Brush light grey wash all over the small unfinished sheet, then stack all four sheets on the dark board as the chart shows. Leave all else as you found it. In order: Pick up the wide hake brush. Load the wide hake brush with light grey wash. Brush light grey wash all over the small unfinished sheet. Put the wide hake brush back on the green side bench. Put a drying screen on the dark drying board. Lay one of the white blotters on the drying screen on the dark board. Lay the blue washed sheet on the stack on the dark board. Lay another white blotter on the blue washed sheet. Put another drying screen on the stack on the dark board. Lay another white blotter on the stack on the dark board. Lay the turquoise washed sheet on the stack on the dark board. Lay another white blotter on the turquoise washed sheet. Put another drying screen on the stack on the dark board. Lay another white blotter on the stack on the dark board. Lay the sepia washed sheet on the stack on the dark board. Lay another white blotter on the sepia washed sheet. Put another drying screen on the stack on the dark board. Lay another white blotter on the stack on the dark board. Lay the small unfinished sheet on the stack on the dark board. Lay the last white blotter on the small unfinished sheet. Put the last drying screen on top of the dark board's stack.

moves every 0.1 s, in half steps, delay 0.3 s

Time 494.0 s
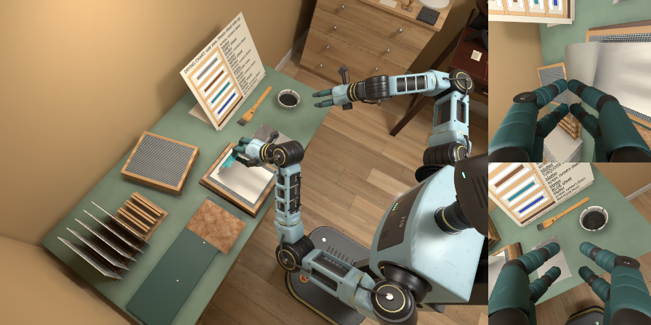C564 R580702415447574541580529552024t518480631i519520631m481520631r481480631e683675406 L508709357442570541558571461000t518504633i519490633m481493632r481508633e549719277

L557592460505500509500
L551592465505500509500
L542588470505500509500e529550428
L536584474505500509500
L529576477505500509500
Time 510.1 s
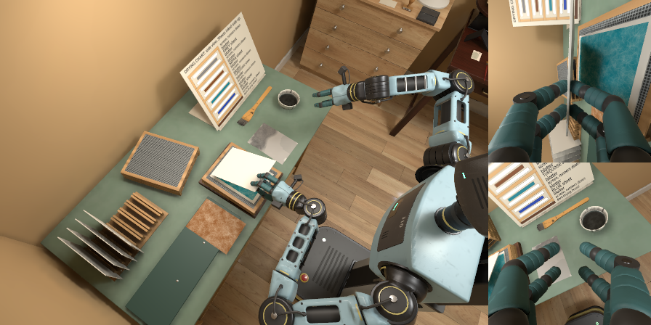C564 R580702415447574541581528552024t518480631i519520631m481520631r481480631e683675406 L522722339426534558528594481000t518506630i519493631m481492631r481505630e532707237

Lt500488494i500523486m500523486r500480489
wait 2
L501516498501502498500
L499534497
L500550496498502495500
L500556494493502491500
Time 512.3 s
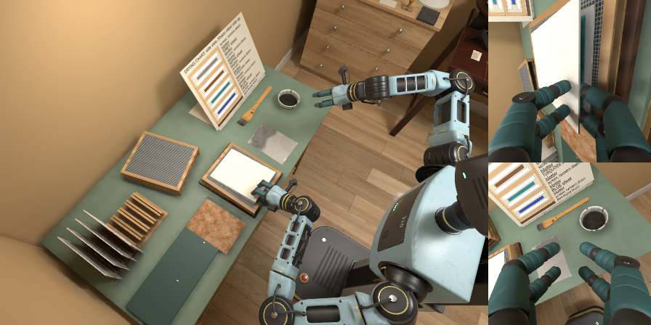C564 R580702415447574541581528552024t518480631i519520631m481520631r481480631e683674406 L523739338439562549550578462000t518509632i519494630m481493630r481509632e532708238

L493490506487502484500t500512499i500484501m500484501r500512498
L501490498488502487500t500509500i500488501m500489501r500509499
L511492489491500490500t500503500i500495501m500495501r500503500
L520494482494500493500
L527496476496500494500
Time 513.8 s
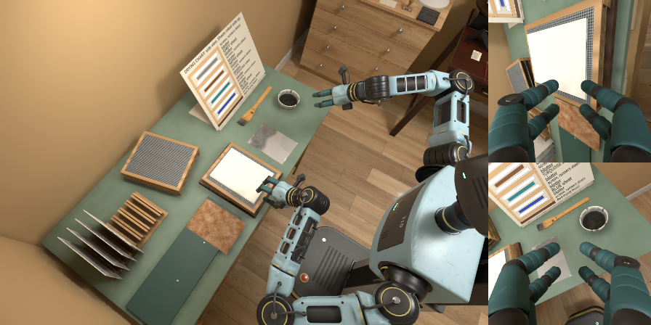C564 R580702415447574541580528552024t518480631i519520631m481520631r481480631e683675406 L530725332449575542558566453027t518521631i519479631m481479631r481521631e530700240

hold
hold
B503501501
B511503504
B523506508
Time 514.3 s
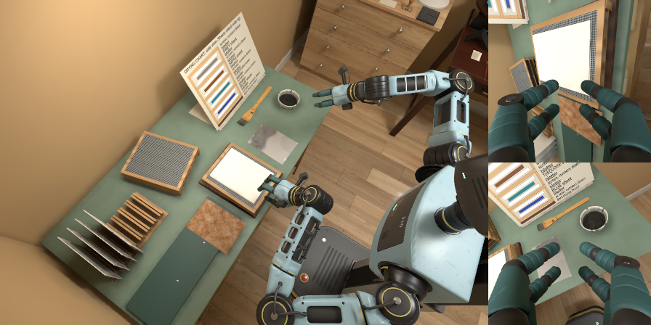C564 R580702415447574541580528552024t518480631i519520631m481520631r481480631e683675406 L530723332448575542558566453027t518521631i519479631m481479631r481521631e529699240

B536509511
L494504500500500500500 B546512514
B552514517
B555516518
L501498496 B555516518
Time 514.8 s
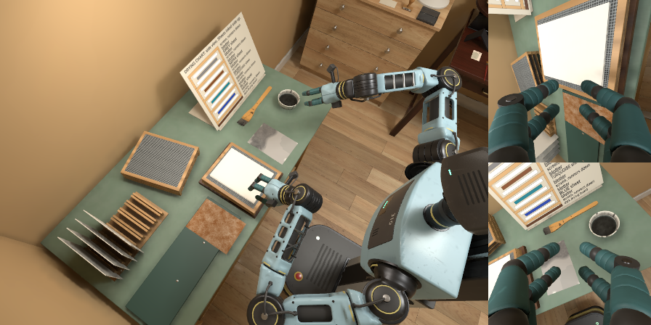C564 R564702417446574540579529554024t518480631i519520631m481520631r481480631e666675412 L516723333447575540560567455027t518521631i519479631m481479631r481521631e518699241

B551514517
B545512515
B536509512
B524506508
B511503504
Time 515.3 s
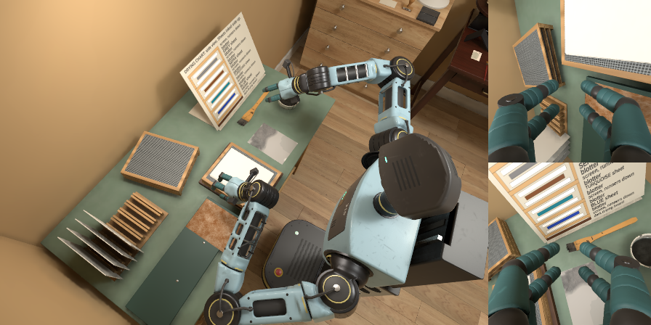C564 R529702420444574536576528559024t518480631i519520631m481520631r481480631e633675421 L486723333445575537562567459027t518521631i519479631m481479631r481521631e494699242

hold
hold
hold
hold
hold
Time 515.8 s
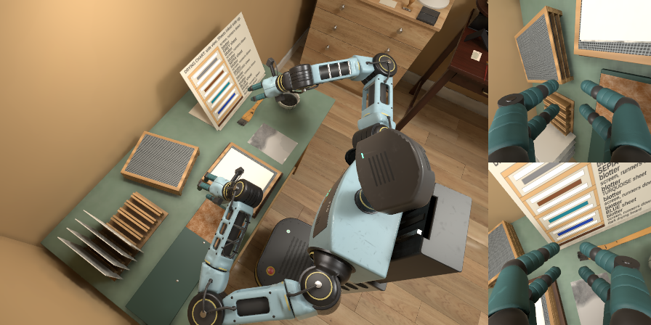C564 R522701420443574536575529560024t518480631i519520631m481520631r481480631e625675423 L480722333444574536563567460027t518521631i519479631m481479631r481521631e489699242

hold
hold
hold
hold
hold
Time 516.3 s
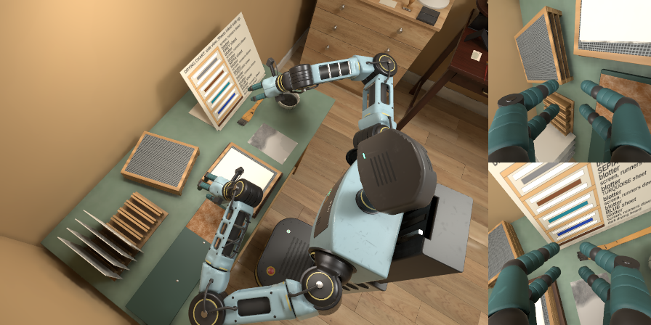C564 R521702421443574536575528560024t518480631i519520631m481520631r481480631e624675423 L480723333444574536563567460027t518521631i519479631m481479631r481521631e489699242

R462512487 L475502509489508506500t500511500i500489500m500489500r500511500
R425524476 L449506520480518513500t500523500i500477500m500477500r500523500
R390534468 L425508530471526518500t500529500i500470500m500470500r500530500
R373538468 L415510535468530520500
R368538468 L413510534466530521500
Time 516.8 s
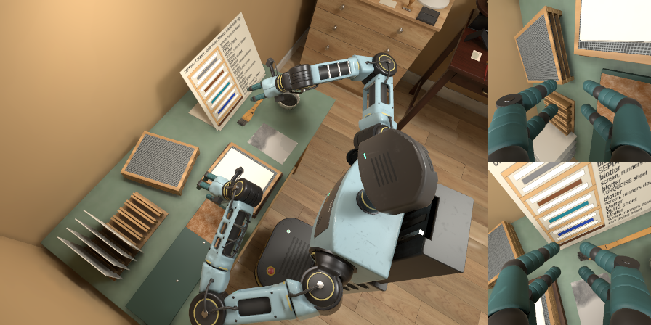C564 R517703420443574536575528560024t518480631i519520631m481520631r481480631e620673424 L477723334443575535560567455047t518532631i519469631m481469631r481531632e488698243

R368534468 L415508535466532521500
R370532469e367488472 L415508535466532521500
R368530470e370490463 L415508535466532521500
R367532472 L413508534466530521500
R365532471 L413508534466530521500e497474544
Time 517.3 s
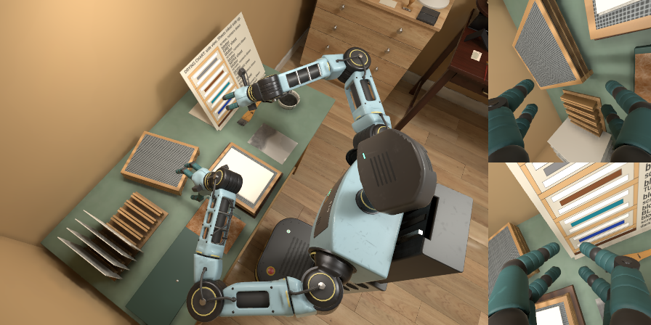C564 R493710415444575535575528560024t518480631i519520631m481520631r481480631e595670422 L461725341440574530541560431089t518553631i519447631m481447631r481553631e487695249

R368532470502496505500 L412508536468532521500
R369534471503492510500 L412508536468532521500
R371536467503486514500 L415508535468532521500
R373540466501482518500 L415508535465532523500
R375544462503480520500 L415508535465532523500
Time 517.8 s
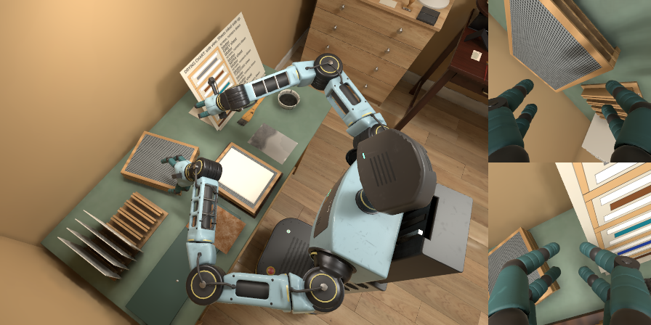C564 R467717410443574535574528561024t518480631i519520631m481520631r481480631e572670413 L444728348436573526518546413090t518553631i519447631m481447631r481553631e487691258

R378546460502478522500 L414508537465532523500
R384550455504478523500 L414508537466532521500
R394552453504478523500 L419508534468530520500
R426540464 L441506524476522516500
hold
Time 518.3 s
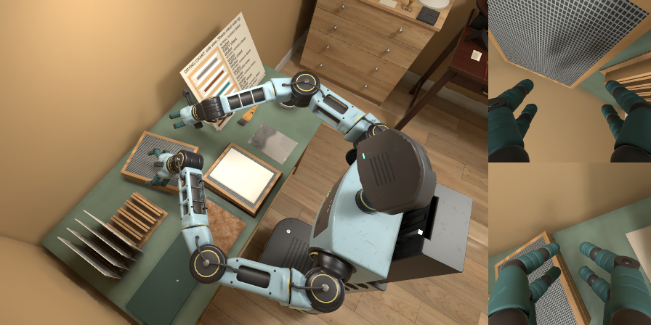C564 R442726403431567528563535570024t518480631i519520631m481520631r481480631e556679399 L427730355432569523494526404090t518553631i519447631m481447631r481553631e489689270

R485508490
L499496502
hold
hold
hold
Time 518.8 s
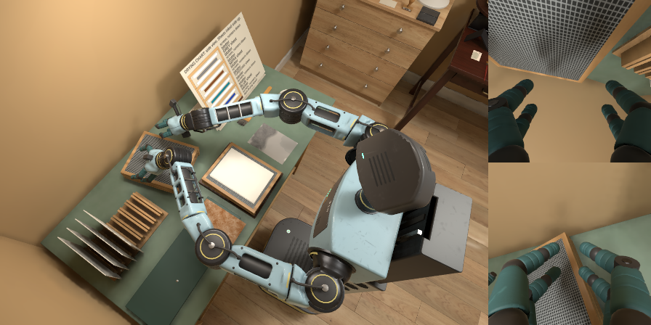C564 R432731398425562524555538574024t518480631i519520631m481520631r481480631e550685390 L419730358429567522483515403090t518553631i519447631m481447631r481553631e491689277

R506516502 L505516498
R507532503499498502500 L506534496
R509546506 L507548494
R507548505 L506552496
R507544505 L506544496
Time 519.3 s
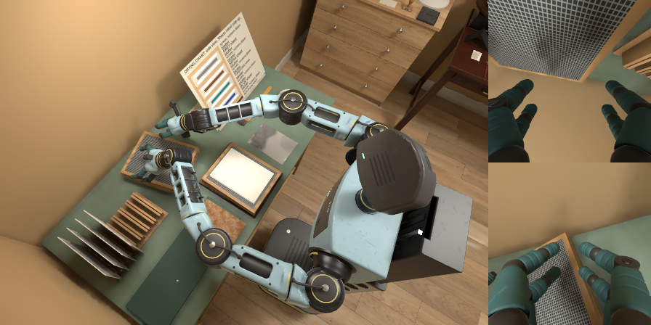C564 R432733399425562524555539574024t518480631i519520631m481520631r481480631e550686390 L419732359429567522483515403090t518553631i519447631m481447631r481553631e491690277

R506536500 L505536498
R503524493 L506524502
R502514486 L506514507
R497506480 L507506514
R498502478 L509502515
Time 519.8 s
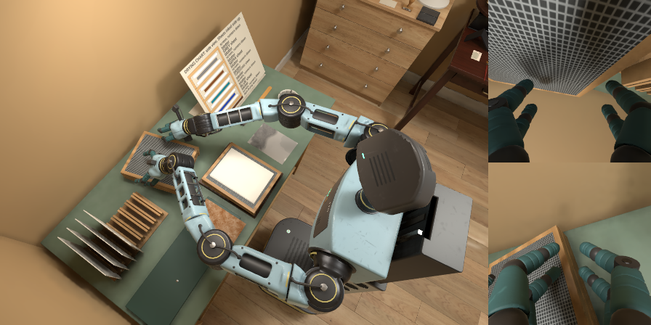C564 R433741400424561523554539574024t518480631i519520631m481520631r481480631e550690390 L419740358429567522483515403090t518553631i519447631m481447631r481553631e492693277

L506500511
R503498488
R503498493
Rm500498499 L504498501
R504494495m500497499 L504494500
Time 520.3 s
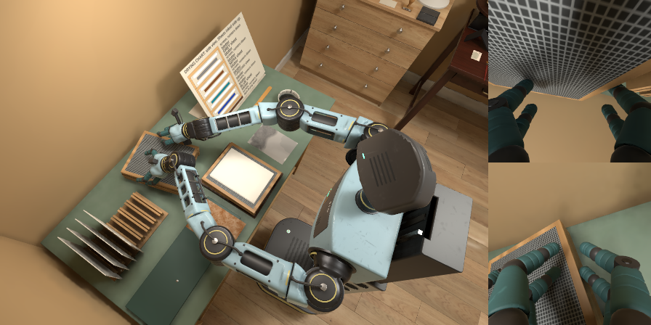C564 R432742397424561523554539574024t518480631i519520631m481522632r481480631e549691387 L420742361429567522483514403091t518554631i519447631m481447631r481553631e493694280

R503486497m500496499 L504486500t501497501
R503476497m500495499 L503476499
R503466497m500494499 L503466499t501496501e497480501
R504456495 L504456500t500495501
R506452496m500493498 L504450500
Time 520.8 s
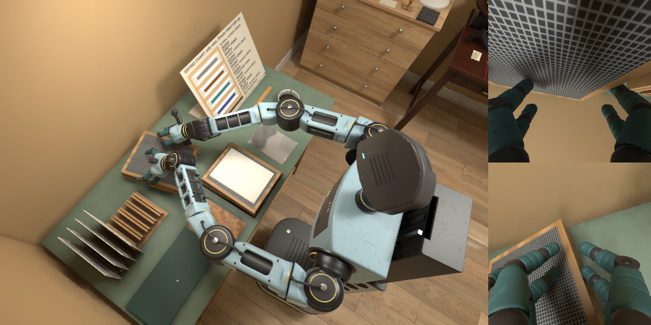C564 R432741396424561523554539574024t518480631i519520631m481523632r481480631e549690388 L420740361429567522483514403092t519555631i519447631m481447631r481553631e493694280

R503460497m500492498 L504460500500498500500t500495501
Lt500494501
R503488497m500491498
Lt500494501
Rm500491498
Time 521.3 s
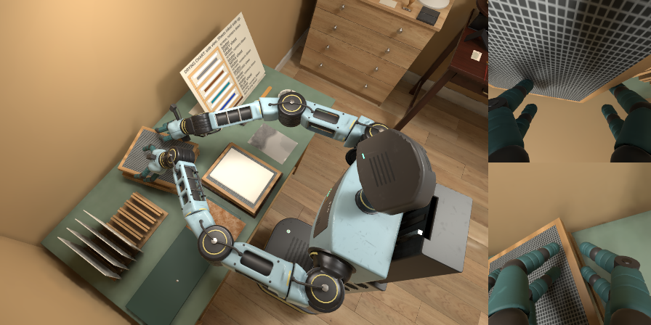C564 R432734396424561523554539574024t518480631i519520631m481523632r481480631e549687389 L420733361429567522483514402092t519555631i519447631m481447631r481553631e492690279

Rm500491498 Lt500494501
R505496493m500490497 L505494498t500493501
R514486482500502500500 L509486489502502501500
R523476469500506500500 L516474476502506501500
R536466454500508500500m500490497 L525464465502508501500
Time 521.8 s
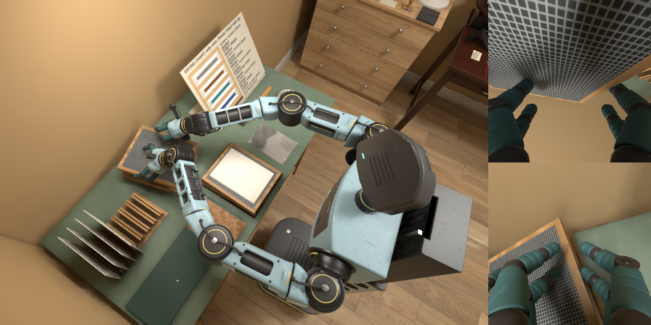C564 R432733397424561523554539574024t518480631i519520631m481522632r481480631e549686390 L420733361429567522484514402091t519554631i519447631m481447631r481553631e492689279

R545462447500510500500 L535460456501510498500t500493501
R554462442497510501500m500489497 L543462453501510498500
R562466443497512501500e519468527 L549466453501512498500t500492501
R569472442497512501500e518466525 L555472453500512500500
R578478441498512499500e517468522 L564478453500512500500
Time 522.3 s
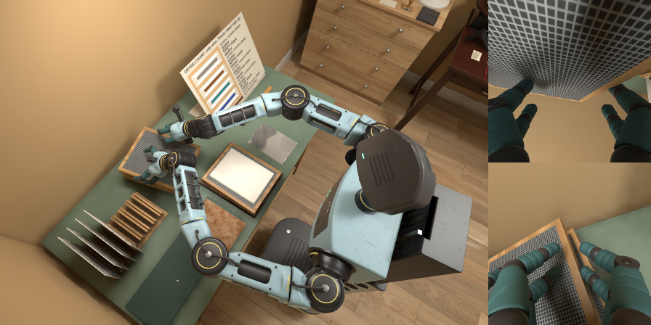C564 R438728390426561527558538572024t518480631i519520631m481521631r481480631e552682395 L424728354430567525479514403091t519554631i519447631m481447631r481553631e488687268

R585484439498512499500e519478523 L571482453500512500500
R590488442498514499500m500488496e518482520 L579488454501512498500
R597494442500512500500 L585492455501512498500t500492501
R597496446500510500500 L589498456501510498500
R575498459m500488496 L569500468t500491501
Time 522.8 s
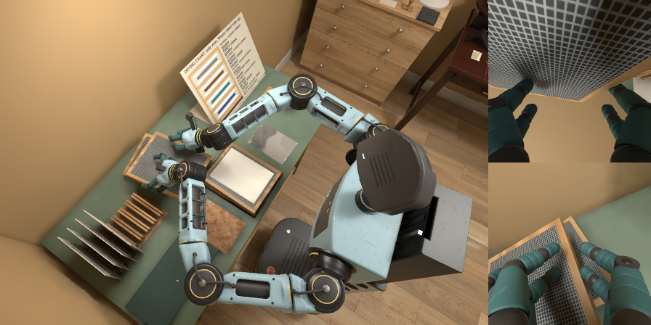C564 R452724379428561532563539567024t518480631i519520631m481521631r481480631e557676400 L435724345432566531471514405091t519554631i519447631m481447631r481553631e486686253

R545500475498504499500 L544500481
R520500489m500488496
Rm500488496
hold
Rm500487496
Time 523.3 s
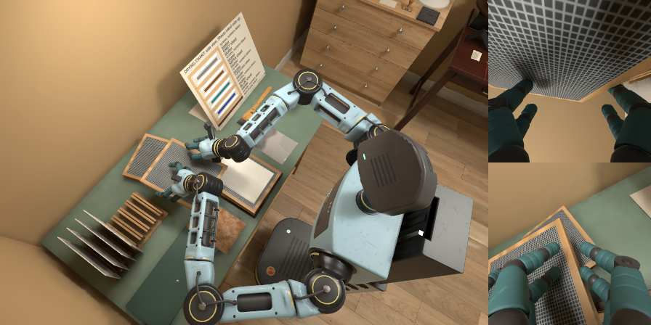C564 R465724373429561536566539565024t518480631i519520631m481521631r481480631e560675403 L447724339434567534467515407091t518553631i519447631m481447631r481553631e486686244

hold
hold
B498498498
Lt500491502 B497497496
B496496495
B495495494
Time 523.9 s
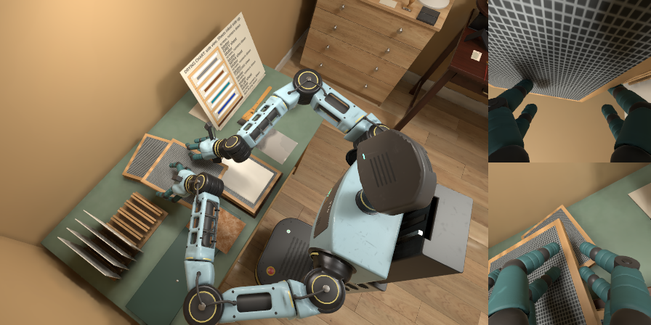C564 R465724373430561536566538564024t518480631i519520631m481520631r481480631e560674403 L447724339434567534467514407090t518553631i519447631m481447631r481553631e487686244

B494493494
Rr500501500 B493493493
B493493492
Rm500487496 B492493491
Lt501492501 B492492491
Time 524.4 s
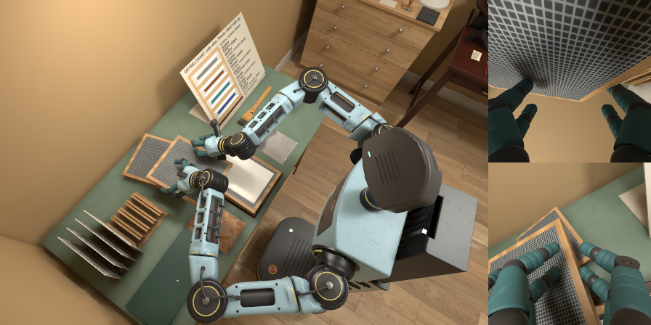C564 R470724377430561537568538563024t518480631i519520631m481520631r481480631e566674405 L452724344435567535465514407090t518553632i519447631m481447631r481553631e489686248

Lt501492500 B493492491
B493492492
B493493493
B494494493
Lt500492501 B495495494
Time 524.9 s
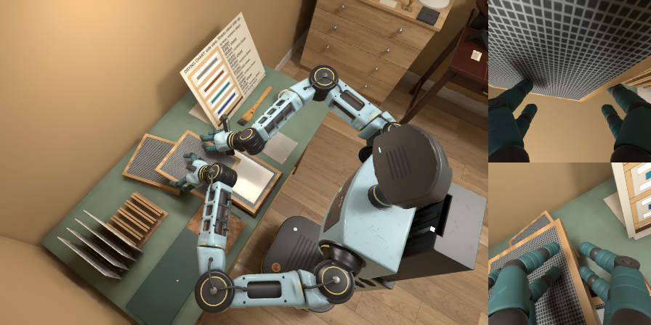C564 R478724383432561540570538561024t518480631i519520631m481520631r481480631e575674408 L458724350436567537462514409090t519553631i519447631m481447631r481553631e493686253

B496496495
B497497497
hold
B499499499
B498498498
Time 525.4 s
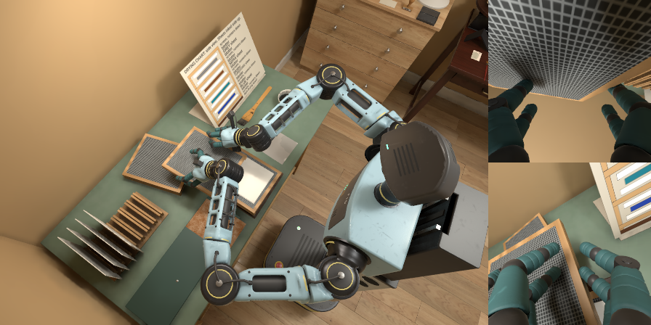C564 R483724386432561541571539559024t518480631i519520631m481520631r481480631e580674409 L463724354437567538460514409090t519553631i519447631m481447631r481553631e496686256

Rr500501499 Lt499492501 B497496496
B495495494
Rm500486496 B494494493
B493493493
B494494493
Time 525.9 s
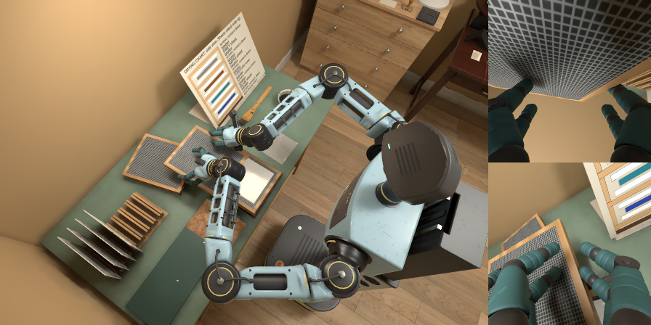C564 R486724388433561542571538559024t518480631i519520631m481520631r481480631e583674410 L465724356437567539459514410090t518553631i519447631m481447631r481553631e497686258

Lt501492502 B495495494
Rm500487496r500500501 Li500501500
hold
hold
hold
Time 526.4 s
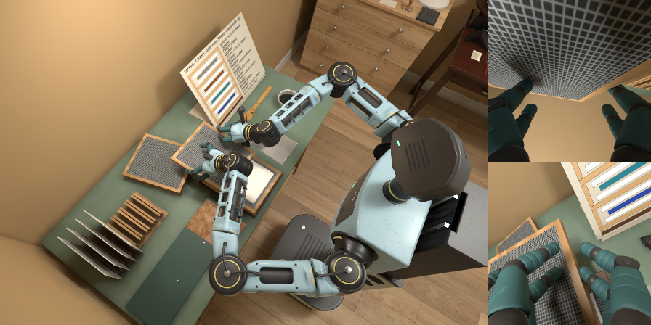C564 R492724391434561543573539557024t518480631i519520631m481519631r481480631e589674412 L470724360438567540457514411091t518554631i519447631m481447631r481553631e500686261

Lt501491501
Rm500488496
hold
Lt500491500
hold
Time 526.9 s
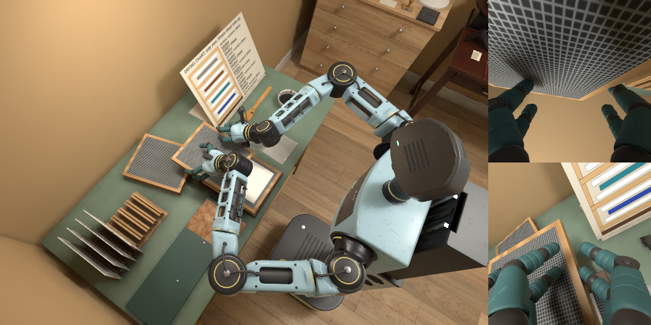C564 R492724391434561543573538557024t518480631i519520631m481520631r481480631e589674412 L470724359438567540457514411090t519554631i519447631m481447631r481553631e500686261

Rr500499500
hold
hold
hold
R535504477 L538502485t499491501
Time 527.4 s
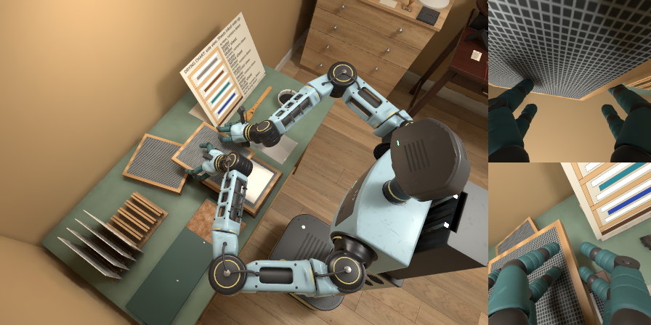C564 R492724391434561543573538557024t518480631i519520631m481520631r481480631e589674412 L470724359438567540457514411090t519553631i519447631m481447631r481553631e500686261

R568510459r500500499 L574508467
R600516443m500489495 L603514453
R615520441499502502500 L618520448t500491502
R618524444 L621524452
R612528452r500500501e520506515 L617528457t501491502e502514494
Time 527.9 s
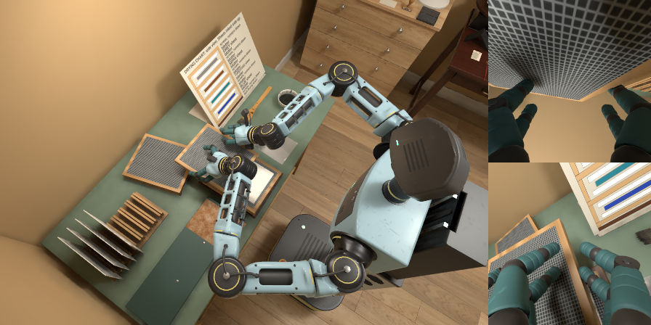C564 R499725387434561543572539557024t518480631i519520631m481520631r481480631e591675414 L477725356438567541457514411090t518553631i519447631m481447631r481553631e500687258

R583522465m500487496 L587522471
Li500499500
hold
L512502498
L506500500
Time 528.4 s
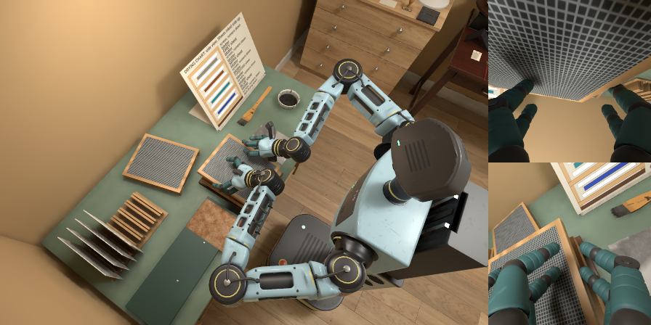C564 R517729379433561543572539557024t518480631i519520631m481521631r481479631e595676416 L496729348438567541457514411090t518554631i519447631m481447631r481553631e500690255

Lt501490501
Rm500486496r500501499
R501500496 L506500502
R501510496 L504510501t500490500
R501522496m500486496 L504522501
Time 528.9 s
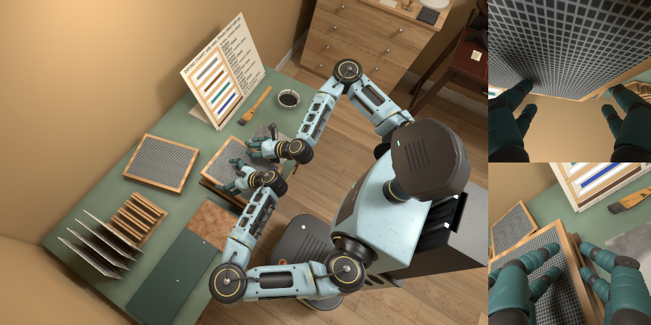C564 R518730379434561544573539557024t518480631i519520631m481521631r481480631e595676416 L497730347438567540457514411090t519553631i519447631m481447631r481553631e500690255

R500532496 L504530501
R500534496m500485496 L506532502t500491501i500501500
R500530496 L506530502
R500524496m500485496r500499501 L506524502
R501516496
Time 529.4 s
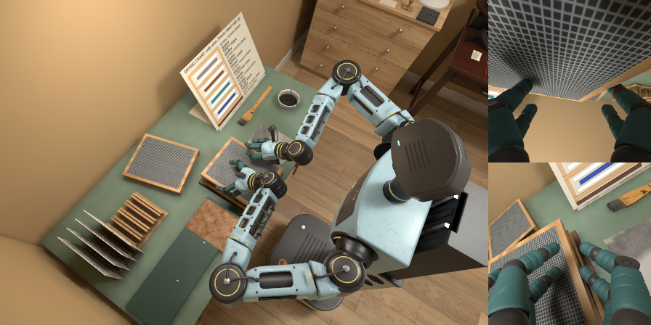C564 R518734379434561544573538557024t518480631i519520631m481521631r481480630e595678416 L496734347438567540457514411090t519552631i519446631m481447631r481553631e500692255

L504508501
hold
Lt500491502
R500500496
Rm500486495
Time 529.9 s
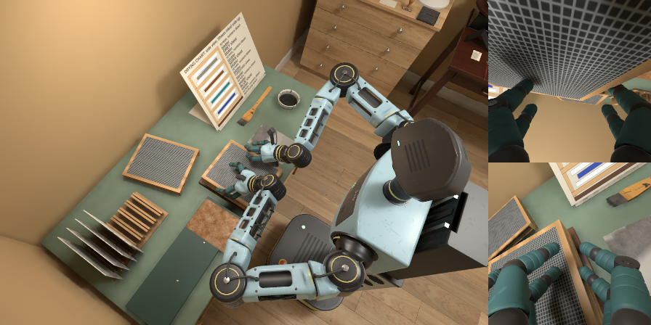C564 R518737379434561544573539557024t518480631i519520631m481520632r481479631e594679416 L497737347438567540457514411090t519553631i519447631m481447631r481553631e501693255

Lt500491501
R502498501 L501498498
R507496505 L497496492
R510492508 L496492490
R509486510m500488495 L494486489t500493501
R509474510r500502499 L496474490
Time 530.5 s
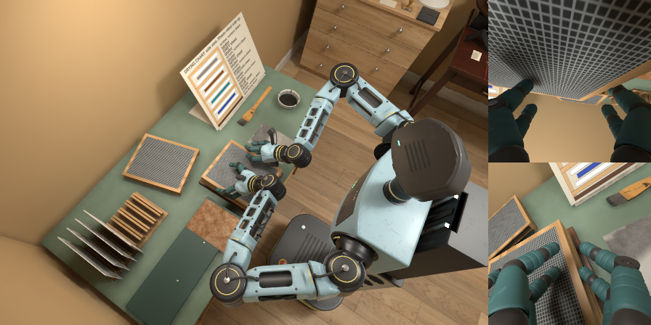C564 R519737379434561543573539557024t518480631i519520631m481518631r481479632e595679416 L497737347438567540457514411089t518552631i519447631m481447631r481553631e501693255

R509462510m500494497 L496462490t500497500
R509452510m500497499r500502499 L496450490t500499500
R509444510m500501500 L496444490t500501500
R507438509m500508503 L495438491t500505500
R507440509m500510503 L495438491t500506499
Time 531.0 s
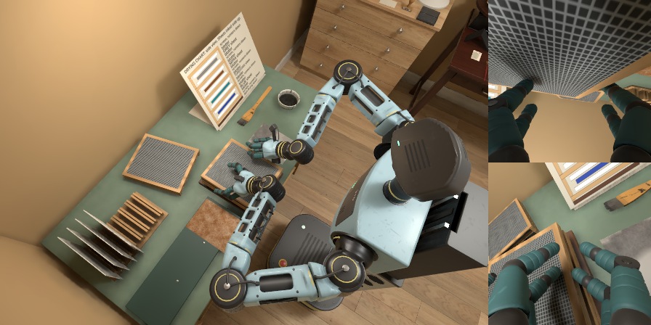C564 R520732381434561543573539556024t518480631i519520631m481509627r481480631e598677418 L495732345438567541457515411083t518546632i519447631m481447631r481553631e501691252

R504454506500500500500m500508503 L497454492
R506472502 L500472496e499482497
Lt500501500
R502494501
Rm500501500
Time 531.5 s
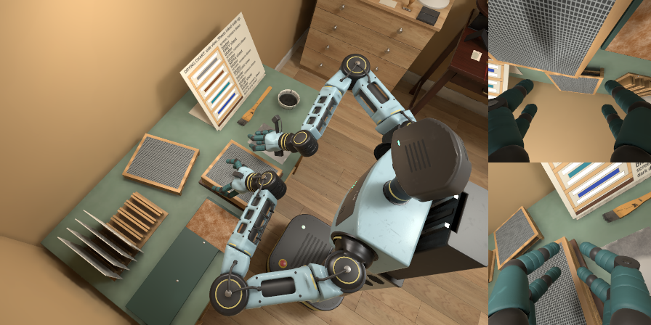C564 R521723383434561543573539556024t518480631i519520631m481519631r481480631e601673420 L494723344438567541457515411089t518552631i519447631m481447631r481553631e501687250

hold
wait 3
R502500501
hold
hold
R521488528498500495500e533486513 L470502466501498509500t500489500i500513500m500512500r500489500
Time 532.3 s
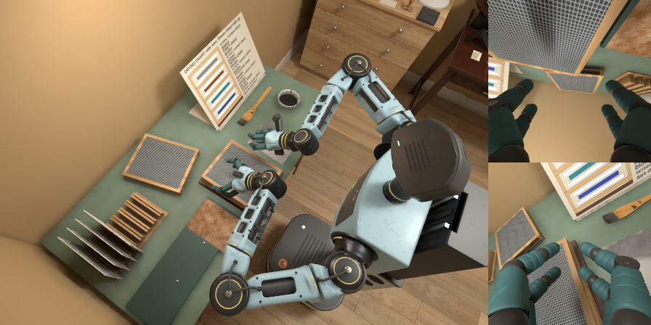C564 R521722383434561543573539556024t518480631i519520631m481520631r481480631e601673420 L494722344438567541458515411090t518553631i519447631m481447631r481553631e501686250

R538478554497502490500 L437506431503494519500
R555468578495502485500 L411510399504492527500t500489500i500512500m500511500r500489500
R560464587495502485500 L402512385503490531500t500489500i500512500m500511500r500489500
R562462592496502483500 L397512381502490533500t500489500i500512500m500512500r500489500
R559462595496502483500 L395516380502490533500t500488500i500512500m500512500r500489500
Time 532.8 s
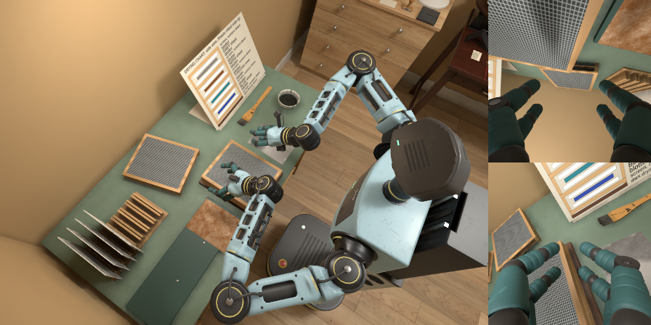C564 R525720389436564543574537556024t518480631i519520631m481520631r481480631e609670423 L487723336433562540458513410067t518542631i519458631m481457631r481543631e503686241

R558462597496504483500 L395516382504490534500t500488500i500512500m500512500r500488500
R558462597496504483500 L397516381504488534500t500487500i500512500m500512500r500488500
R559460595496504488500 L397516381504488534500t500488500i500512500m500513500r500487500
R559460595 L398516379504488534500t500494500i500505500m500506500r500494500
R559460595 L397516381504490534500t500496500i500505500m500506500r500494500
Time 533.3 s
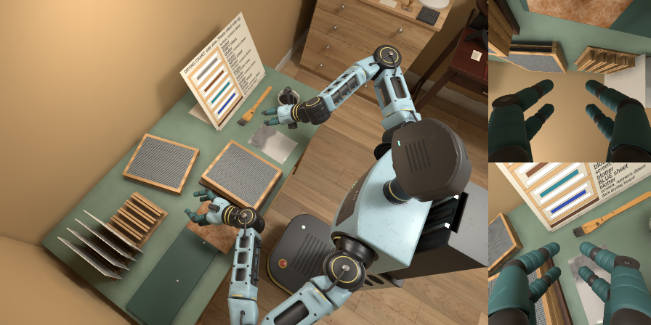C564 R536713407444572541579530554024t518480631i519520631m481520631r481480631e630670427 L466725314419545537462507408031t518523632i519476631m481474631r481527632e515687219

R560460593 L397516381504490534500t500496499i500504499m500505499r500495499
R562458592501500498500 L397516381503490531500t500493498i500509497m500509497r500490497
R560458587 L402516385502490527500t500501500i500501500m500501500r500498500
R545468564 L429512413501494520500
R528482537 L458506449502496512500t500503501r500502501
